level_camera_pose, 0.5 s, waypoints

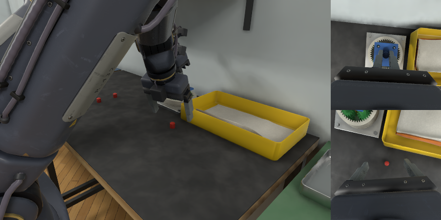R 16 274 594, 18 93 32, 86 1 -51, 98. L 48 251 776, 32 91 28, 67 -1 -74, 16. Base. Camera 1144, 0 41 91, 100 1 0
R504569399518593532586501449098 L512563444532591528567499426016 B500500500

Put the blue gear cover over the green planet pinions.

R504569398 L512565444532591528567499426000
